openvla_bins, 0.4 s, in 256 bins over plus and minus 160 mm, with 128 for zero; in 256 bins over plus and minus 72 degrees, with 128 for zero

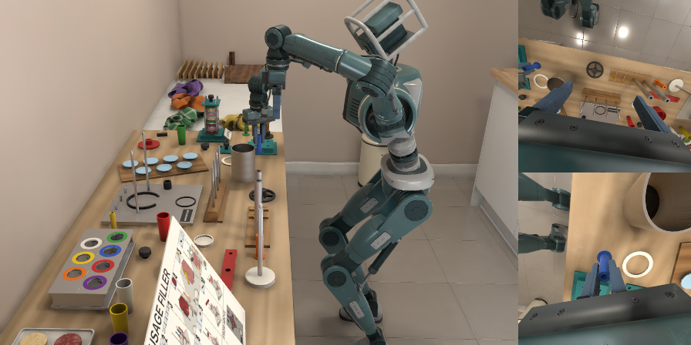R -1 -119 1925, 0 90 44, -90 19 -40, 17. L 53 -192 1556, -1 90 43, -6 43 -90, 110. Base. Camera 826, 1 -90 -43

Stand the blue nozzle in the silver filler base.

123 63 161 128 136 133 0 128 128 128 128 128 128 255 128 128 128
